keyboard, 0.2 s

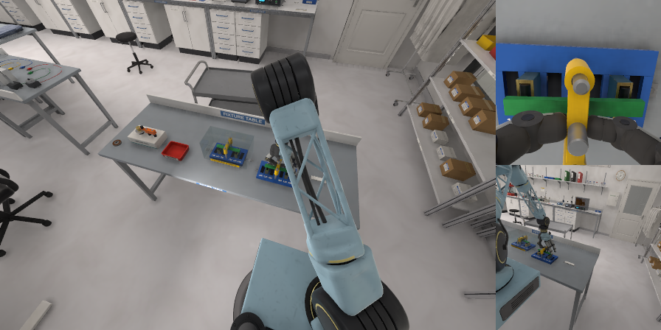R 181 864 628, 5 100 -1, 95 -5 -30, 11, tips 0 -20 158, 30 96 176, 0 15 160, -30 99 175. Base. Camera 963, 0 81 59, 100 0 0

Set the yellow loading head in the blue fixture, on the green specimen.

> f1 x3 thumb 0 -12 6 middle 0 20 13
